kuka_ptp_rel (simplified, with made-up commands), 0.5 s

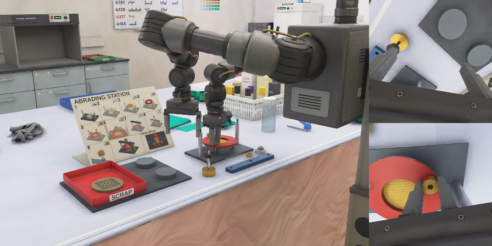R joints 83 -8 -105 56 -75 2 149, 563 14 73, 0 0 -100, -10 100 0, 25. L joints 105 29 -119 104 -66 7 99, 519 233 172, 0 0 -100, 90 44 0, 110. Torso joints 787. Base. Camera -501 1137 596, 72 -64 -28, -67 -74 -2

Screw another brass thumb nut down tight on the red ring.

R: PTP_REL {A1 0.47, A2 -0.14, A3 -1.17, A4 0.35, A5 0.72, A6 1.01, A7 -5.61}
R: GRIP(37.0)
L: PTP_REL {A1 -0.02, A2 0.08, A3 -0.03, A4 -0.05, A5 0.04, A6 0.01, A7 -0.12}
SET_base({forward 0.0, left 0.0, turn_left -0.04})
